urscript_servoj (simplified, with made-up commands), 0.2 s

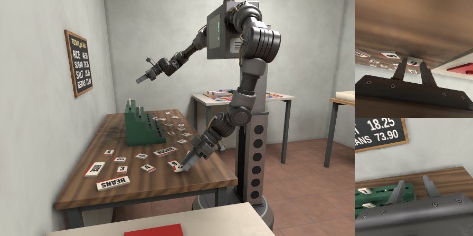R joints 49 40 -85 119 35 -72 -133, 596 -189 300, 88 5 -47, 9 -99 6, 48. L joints 37 67 -116 86 34 -20 89, 405 538 33, 70 1 -71, -1 100 1, 35. Torso joints 920. Base. Camera 520 1291 419, -11 -96 -25, -99 13 -4
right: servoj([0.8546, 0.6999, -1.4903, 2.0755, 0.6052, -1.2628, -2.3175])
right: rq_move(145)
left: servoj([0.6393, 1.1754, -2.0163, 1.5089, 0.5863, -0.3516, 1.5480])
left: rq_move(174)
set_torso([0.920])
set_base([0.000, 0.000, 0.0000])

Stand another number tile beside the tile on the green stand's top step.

left: servoj([0.6892, 1.2577, -2.0044, 1.6786, 0.5641, -0.4192, 1.4102])
left: rq_move(193)
